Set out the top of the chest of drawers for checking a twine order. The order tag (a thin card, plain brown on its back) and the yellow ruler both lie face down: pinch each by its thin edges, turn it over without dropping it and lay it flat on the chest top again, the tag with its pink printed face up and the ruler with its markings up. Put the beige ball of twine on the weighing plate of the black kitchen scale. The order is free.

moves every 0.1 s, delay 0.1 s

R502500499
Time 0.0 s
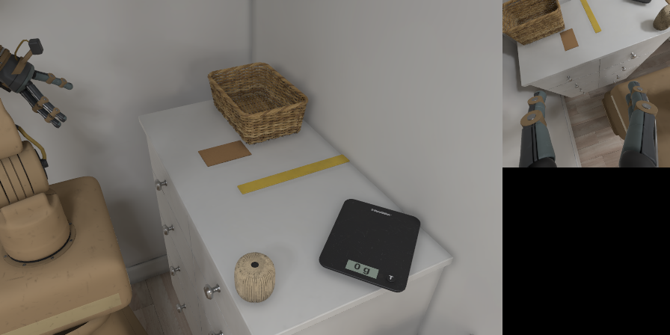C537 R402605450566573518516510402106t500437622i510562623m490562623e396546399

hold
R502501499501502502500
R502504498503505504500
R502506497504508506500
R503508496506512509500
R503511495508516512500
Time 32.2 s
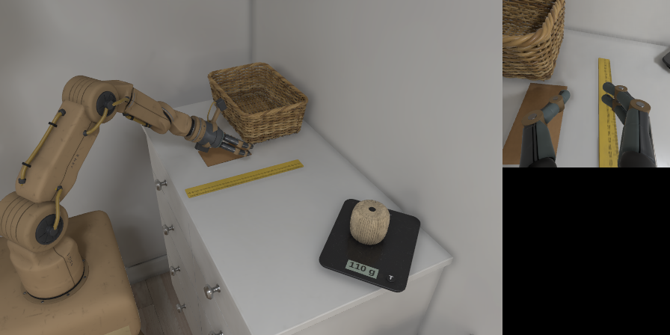C537 R491651480577555532549482414044t500470622i510529624m490528623e429589422

R470500528503499504500
R481507522502498503500
R491507513502498502500
R497503505
hold
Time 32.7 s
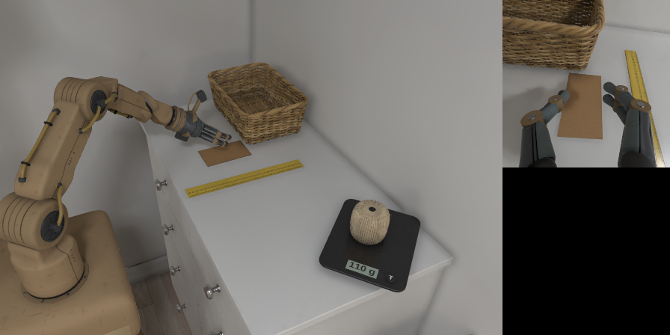C537 R479653491574557536551488415046t500469622i510530623m490530623e423592427

R501500499500500500500
hold
hold
R506504502
R514511506
R518517508
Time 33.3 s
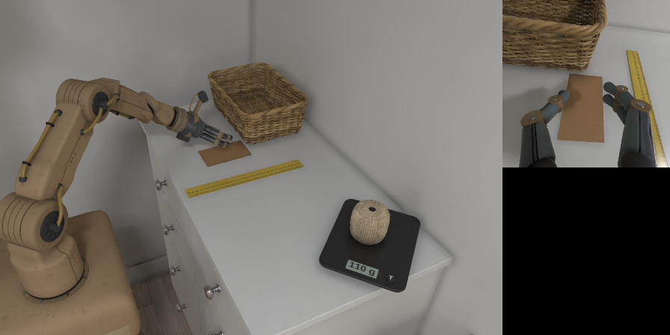C537 R480654492574557536551488415046t500469622i510530623m490530623e424593428

R517522508501501500500
R512520505
R505514502
R497508498
R489503493
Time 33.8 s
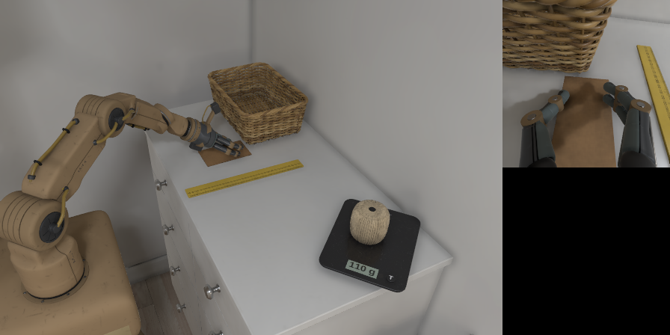C537 R486664495574557535550488414046t500469622i510530623m490530623e428603432

R478501488
R468501484
R463501482
R461501480m500499500
R461501480
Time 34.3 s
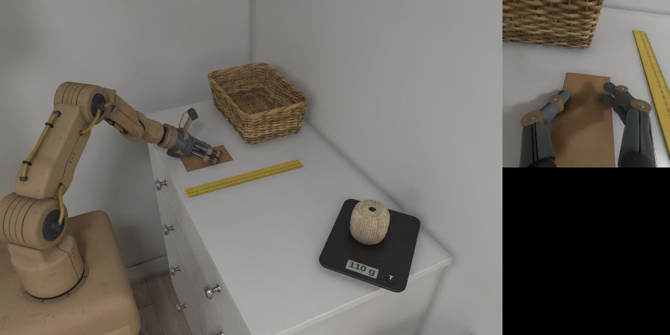C537 R471664488574556536551488415046t500469622i510530623m490530623e421595430

R462501480
R467501482m500499500
R474501485
R484501491
R494501496m500499500
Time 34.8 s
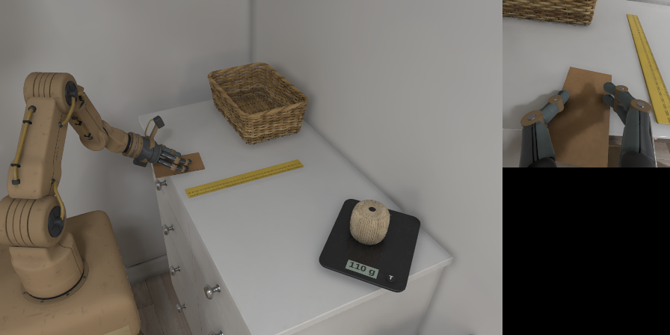C537 R453664479574556536551488415046t500469622i510530623m490530623e410589427

hold
hold
R495497497500501500500t500496500i500504500m500502500
R489493495501502498500t500490500i500509500m500509500
R488494496503503495500t500485500i500514500m500515500
